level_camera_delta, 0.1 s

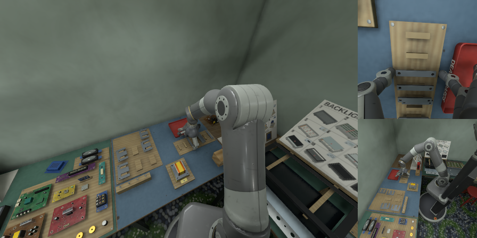R 82 712 529, -1 100 2, -43 -2 90, 104, tips 0 -65 176, 30 124 157, 0 62 178, -30 124 157. Base. Camera 734, 0 68 73, 100 0 0

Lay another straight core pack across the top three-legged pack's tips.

R501500500500500500489t500507500i500499500m500493500r500500500 B500500500
